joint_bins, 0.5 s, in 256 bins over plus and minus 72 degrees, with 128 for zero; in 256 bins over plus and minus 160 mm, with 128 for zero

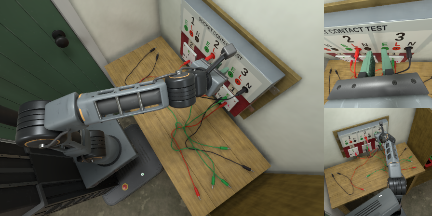R joints 21 0 94 -135 -34 -54, 578 -118 1113, 88 9 -46, 11 -99 2, 19. Torso joints 315. Base. Camera 294 -270 1541, 15 33 -93, 82 -56 -7

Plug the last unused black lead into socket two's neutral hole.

102 120 149 148 137 104 50 128 128 128 128
